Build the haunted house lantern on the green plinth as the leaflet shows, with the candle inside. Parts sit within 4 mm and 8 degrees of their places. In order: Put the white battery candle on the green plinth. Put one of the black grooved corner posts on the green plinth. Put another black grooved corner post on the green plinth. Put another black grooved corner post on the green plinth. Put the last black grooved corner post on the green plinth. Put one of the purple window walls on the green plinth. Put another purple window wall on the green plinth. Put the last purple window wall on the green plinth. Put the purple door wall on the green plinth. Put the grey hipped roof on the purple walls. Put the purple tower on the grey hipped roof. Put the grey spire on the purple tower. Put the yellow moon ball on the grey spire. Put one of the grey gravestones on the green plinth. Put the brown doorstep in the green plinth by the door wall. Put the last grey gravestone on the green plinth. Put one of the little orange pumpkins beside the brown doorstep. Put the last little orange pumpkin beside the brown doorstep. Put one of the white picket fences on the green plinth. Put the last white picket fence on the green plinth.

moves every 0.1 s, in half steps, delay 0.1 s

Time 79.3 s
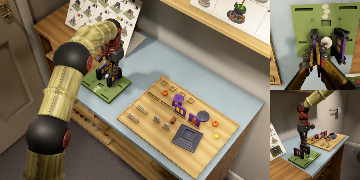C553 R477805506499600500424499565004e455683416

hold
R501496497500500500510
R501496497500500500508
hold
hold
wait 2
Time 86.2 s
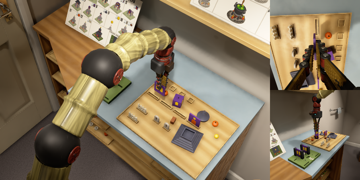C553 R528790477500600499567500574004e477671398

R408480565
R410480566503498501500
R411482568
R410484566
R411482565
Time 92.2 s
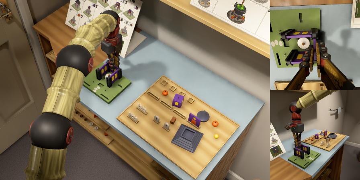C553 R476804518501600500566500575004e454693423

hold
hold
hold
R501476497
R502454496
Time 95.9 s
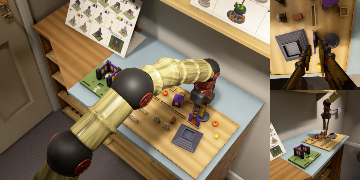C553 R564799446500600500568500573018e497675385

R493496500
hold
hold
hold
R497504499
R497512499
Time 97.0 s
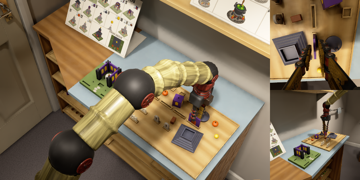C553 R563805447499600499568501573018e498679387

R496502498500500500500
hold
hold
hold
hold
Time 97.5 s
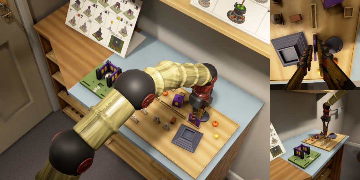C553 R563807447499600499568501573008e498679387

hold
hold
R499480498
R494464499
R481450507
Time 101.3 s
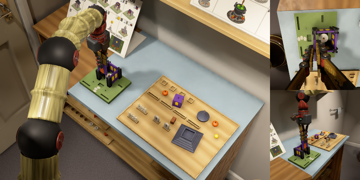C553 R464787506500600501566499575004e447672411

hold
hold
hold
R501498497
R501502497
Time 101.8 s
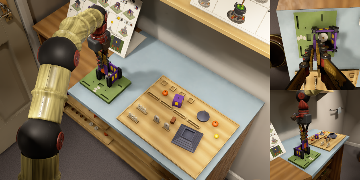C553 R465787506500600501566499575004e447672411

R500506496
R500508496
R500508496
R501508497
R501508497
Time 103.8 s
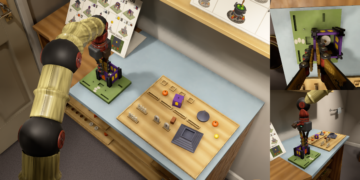C553 R464799505500600501566499575004e448677414

R501508497
R502508499
R502508499
R501506497
R501506497502500499500
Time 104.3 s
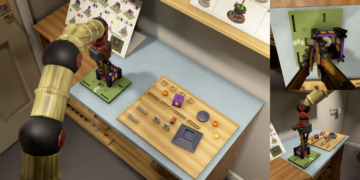C553 R464802506500600501566499575004e448679415

R501506497
R501506497
R502504496
hold
hold
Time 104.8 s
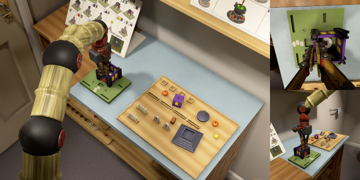C553 R464805506501600501566499575004e448680415

hold
R501496497500500500510
R501496497500500500508
hold
hold
hold
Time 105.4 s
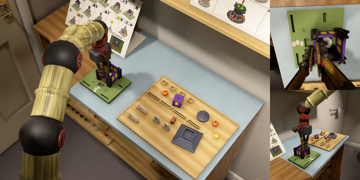C553 R464805506501600501566499575008e448680415

hold
hold
hold
hold
R501474497
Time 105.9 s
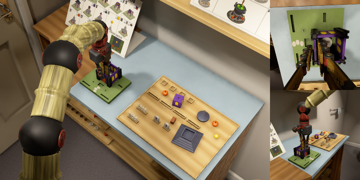C553 R464804506501600501566499575014e448680415

R503454493
R513446487
R526462474501498502540
R548478460500496500540
R566490447498496501540
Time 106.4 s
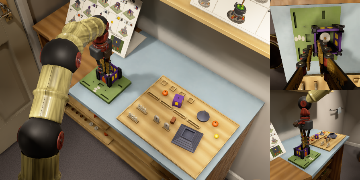C553 R467796503501600502566498575014e449674411

R578498437498496501540
R584502431500496500540
R586502427499496498540
R586500427499496498535
R585502428500494500500
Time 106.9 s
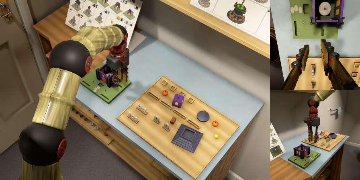C553 R486796487500600501563499578034e457668403

R586504430500494500500
R586504427497496499500
R586502427497496499500
R587502428499496498500
R586502427499494498500
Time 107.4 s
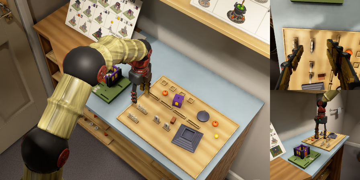C553 R507798469500600501559499581061e468665393

R585504428
R586502430499496498500
R585502428499494498500
R585502428499494498500
R582502427499496498500
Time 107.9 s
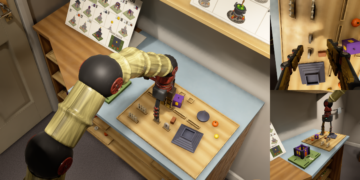C553 R530799450500600501555499583061e479664385

R581504430499496498500
R575504436499496498500
R566504444499496498500
R549506457
R532508468499498498500
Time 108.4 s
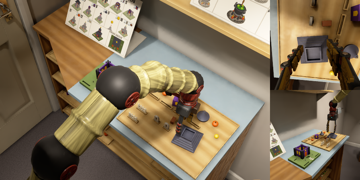C553 R550801433499600501552499585061e489665377

R517510482
R508508490
R502504496
R498500497499500498500
hold
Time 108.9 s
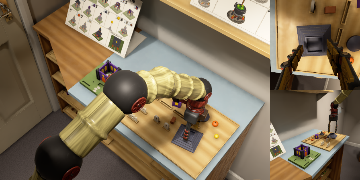C553 R555804429500600501551500586061e492667376

hold
hold
hold
R496496500
R494496502
hold
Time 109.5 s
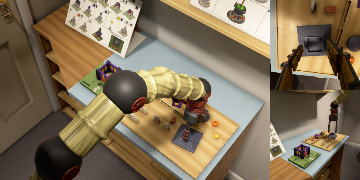C553 R555804429500600500551500586061e492667376

hold
hold
R499506498
R497516499498500501500
R496520498
R497516499500500500483
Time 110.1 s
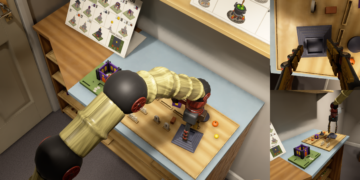C553 R555806429500600500551500586061e493669377

R499508498
R499502498
Re509504514
hold
hold
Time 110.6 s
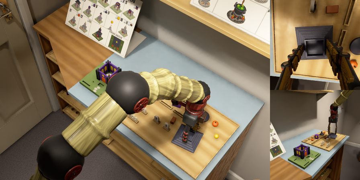C553 R555809429500600500551501586057e494670378

hold
hold
hold
R494482499
R493462500500498500500
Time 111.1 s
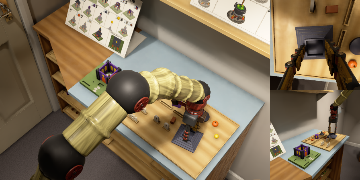C553 R555809429500600500551500586048e494670378

R490432506500496500500
R481414514500492500500
R462418533500484500500
R443436552500474500500
R427462567498466501500
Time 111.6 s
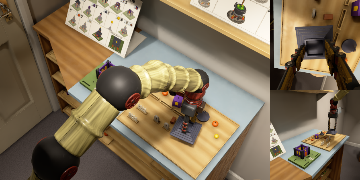C553 R552796431500600500548500588048e487662376

R420478576500464500500
R416490577500462500500
R414490578501462502500
R414488578501462502500
R414488578501462502500
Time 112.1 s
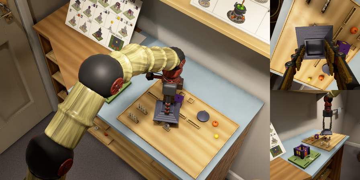C553 R531789452500600499515501599048e477660384

R414488578503462501500
R414488578503462501500
R416488577503462501500
R416488577501462502500
R416488577501462502500
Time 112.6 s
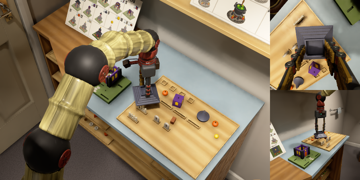C553 R510787473500600499481501598048e467662393

R416490577500462500500
R417488578503462501500
R416488577503462501500
R418488576503462501500
R419490574503462501500
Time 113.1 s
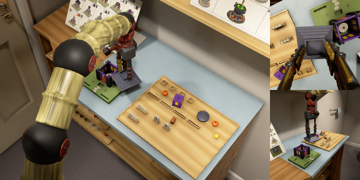C553 R489785494500600499449501586048e458668404

R428496566501466502500
R441502553501472502500
R460510537503480501500
R474514523503486501500
R486516511
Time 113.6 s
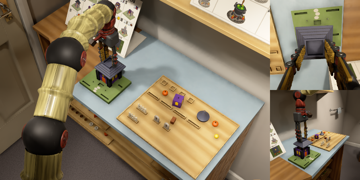C553 R472786510500600499427501569048e451676414

R495516503
R499510498500500500500
hold
hold
hold
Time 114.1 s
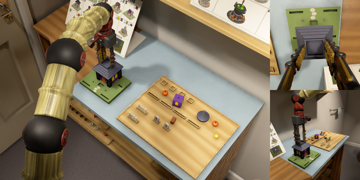C553 R470790512500600499425500566048e450679416

hold
hold
R505496497
R507496496
hold
hold
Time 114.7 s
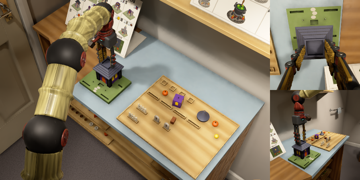C553 R470790512500600500425500566048e450679416

hold
R501498497
R501500497
R501504497
R501504497
R501504497
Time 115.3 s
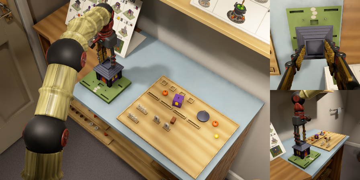C553 R470791512500600500425500566048e451679416

R501504497
R501504497
hold
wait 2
R502496496500500500510
R502496496500500500509
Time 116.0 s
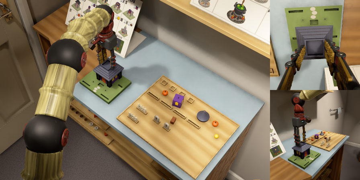C553 R470792512500600500425500566048e451680417

hold
hold
hold
hold
hold
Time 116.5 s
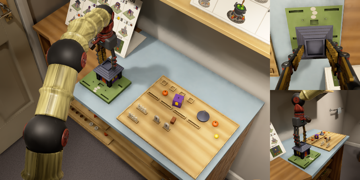C553 R470792512500600499425500566058e451680417

hold
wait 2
R501484497
R502470496
R515462490503498501500
R533468481500496500495
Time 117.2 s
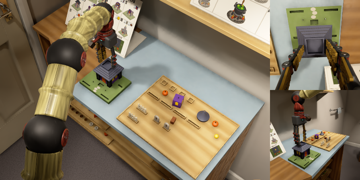C553 R471789512500600500425500566057e451679416

R561482469500494500500
R580496459500492500500
R597506451500490500500
R603506449500490500500
R605510448499490498500
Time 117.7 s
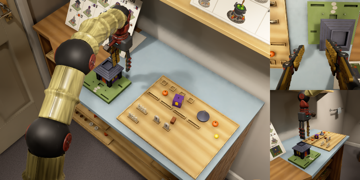C553 R489787503500600500421500561052e458675411

R606510450501490497500
R606510447499490498500
R606510447500490500500
R606510447500488500500
R606510447499488498500
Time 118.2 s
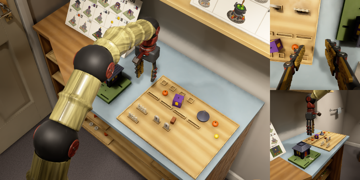C553 R516791490499600500415499553052e471675405

R605510448501490497500
R601510450501490497500
R592514454499490498500
R577516461499492498500
R554520473
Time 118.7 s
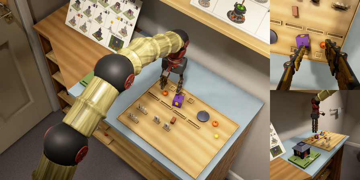C553 R539794478499600500411499545052e485679400

R533522481501496497500
R515522490
R506518494
R500510496
hold
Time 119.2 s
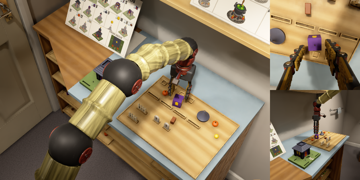C553 R548801474500600500410500543052e490683400

hold
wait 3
R496496500
R493496500
hold
hold
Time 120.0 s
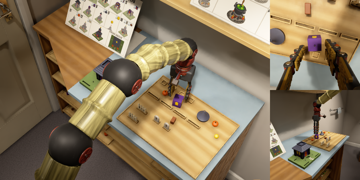C553 R548801474500600500410500543052e490683400

hold
R500506500
R502518499498500501500
R502530499
R500534500
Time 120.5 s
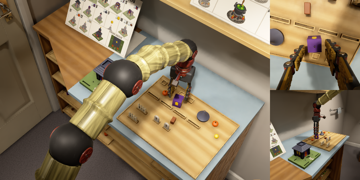C553 R548804474500600499410500543052e490684401

R496530498
R496520498500502500483
R496508498
R498502497
hold
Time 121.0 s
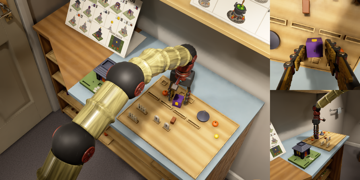C553 R548810474499600499410500544051e492689402

R499498498
hold
hold
hold
R496498498502498499495
hold
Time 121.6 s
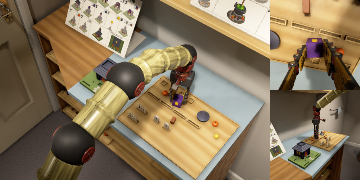C553 R549810474499600499410500544039e492689402

R496498498500500500500
hold
hold
R496482500
R489468502
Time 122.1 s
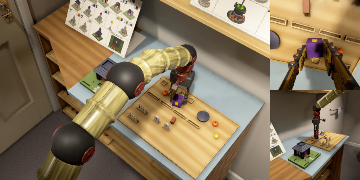C553 R549810474499600499410500543039e492689402

R471450511502502499500
R452446518500504500500
R431448529500508500500
R416456536500508500500
R407460540500508500500
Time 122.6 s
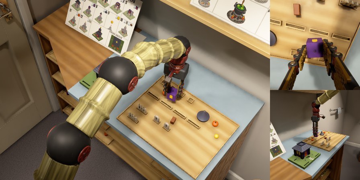C553 R540801478500600500411500546039e486682402

R405460541500510500500
R405458541500510500500
R404458539499510503500
R404458539501508502500
R406458543501508502500
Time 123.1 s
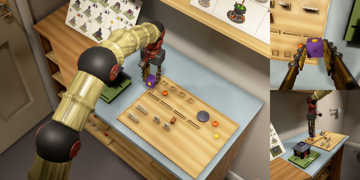C553 R516791489500600499415501553039e472675405

R405460541501510502500
R407460540501510502500
R407460540501510502500
R407460540501508502500
R410462538500508500500
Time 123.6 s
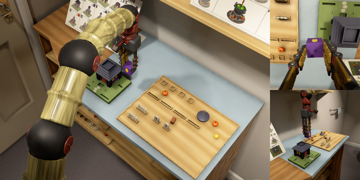C553 R492781501500600500420500560039e460672408

R416468536500508500500
R431484529501508502500
R447502521
R466514514501504502500
R479520508
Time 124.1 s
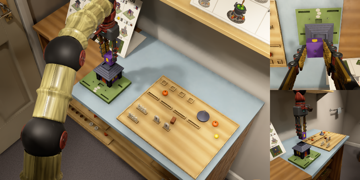C553 R473777510500600500424501565039e451673412

R489524502
R496520498
R501510497
hold
R502496496
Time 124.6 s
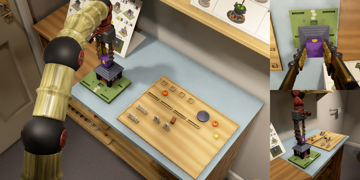C553 R469782512500600500425500566039e450676414

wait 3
R502496496
R504496495
hold
R504496495
hold
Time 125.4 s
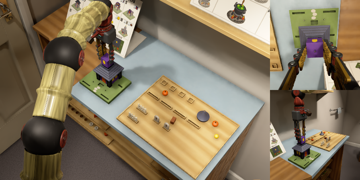C553 R470782512500600500425500566039e450676414

hold
R501498497
R502500499
R503504501
R502506499
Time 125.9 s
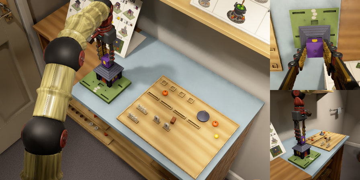C553 R470783512500600500425500566039e450676414

R501506497
R501506497
R501504497
R502506496
R502504496
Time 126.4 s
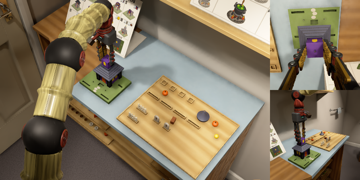C553 R470785512500600500425500566039e450677415

R502502496
R501498497
hold
hold
R501496497500500500510
R501496497500500500509
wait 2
